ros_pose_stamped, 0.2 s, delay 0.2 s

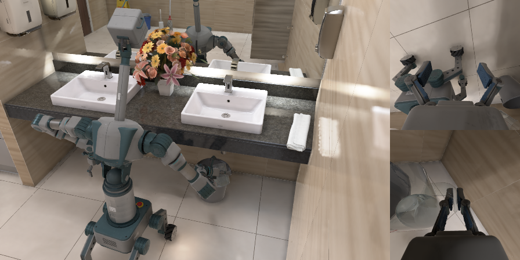R 532 -495 434, 59 -72 -36, -51 -68 53, 8. L 234 333 442, 0 0 -100, 97 -23 0, 96. Base. Camera -1026 -830 1842, 78 28 -56, 34 -94 0
right_pose: {position: {x: 0.5322, y: -0.4953, z: 0.4341}, orientation: {x: 0.816, y: -0.114, z: 0.416, w: 0.384}}
right_gripper: {position: 0.0082}
left_pose: {position: {x: 0.2337, y: 0.3334, z: 0.4417}, orientation: {x: 0.784, y: 0.620, z: -0.002, w: 0.001}}
left_gripper: {position: 0.0960}
base: {forward: 0.0000, left: 0.0000, turn_left: 0.000}

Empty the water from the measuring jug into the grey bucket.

right_pose: {position: {x: 0.5618, y: -0.4601, z: 0.4516}, orientation: {x: 0.803, y: -0.047, z: 0.369, w: 0.465}}
right_gripper: {position: 0.0000}
left_pose: {position: {x: 0.2332, y: 0.3337, z: 0.4416}, orientation: {x: 0.784, y: 0.620, z: -0.002, w: 0.001}}
base: {forward: 0.0001, left: 0.0000, turn_left: 0.000}
